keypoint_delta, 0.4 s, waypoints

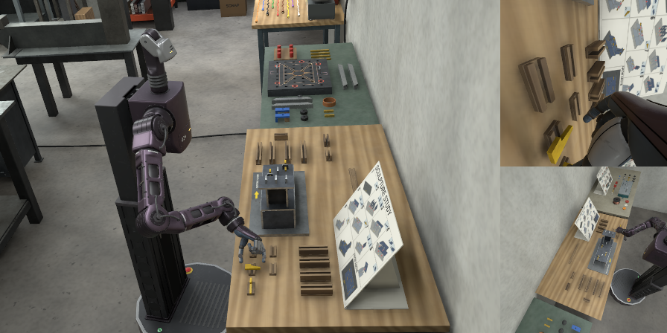R -79 1206 1235, -3 70 -71, 100 0 -5, 43, tips 13 2 105, 13 77 105, 5 37 63, -8 34 55, -18 33 50. Base. Camera 1246, -4 56 83, 100 7 0

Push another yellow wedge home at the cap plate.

R500514489497500500506500501t500500500i500500500m500501499r500500500l500500500 B500500500
